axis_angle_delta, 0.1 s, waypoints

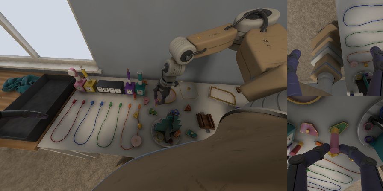R 342 -267 137, 10 15 -98, -99 14 -8, 14, tips 0 -17 145, 0 14 146. L 309 228 321, 0 0 -100, 76 -65 0, 126, tips 0 75 146, 0 -74 147. Base. Head -29 52. Camera 86 -37 609, 54 -30 -79, -48 -88 0

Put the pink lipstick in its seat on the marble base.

right position: -1.3 0.7 0.0; rotation: -0.18 0.05 0.98 30.4; gripper: 0.0; thumb: 0.0 1.2 -0.5; index: 0.0 -1.8 -0.8
left position: 0.0 0.0 0.0; rotation: 0.16 -0.22 -0.96 0.6; thumb: 0.0 0.0 0.0; index: 0.0 0.0 0.0
base: 0.0 0.0 0.0
head: 0.6 -0.1
